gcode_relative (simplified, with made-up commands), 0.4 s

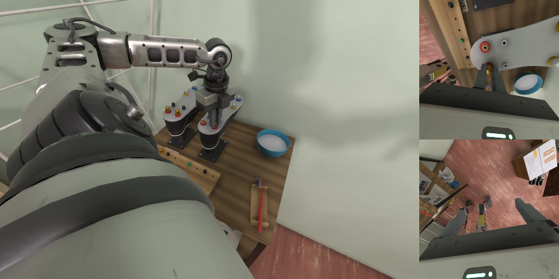R 379 -270 263, 0 0 -100, 0 -100 0, 110. L 334 435 177, 0 0 -100, 99 12 0, 12. Base. Head 58 44. Camera 84 70 526, 38 61 -70, 85 -53 0

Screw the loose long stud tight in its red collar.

T2 G91 G1 X0.0 Y0.0 Z0.0 A0.0 B0.0 C-34.3 S0.4
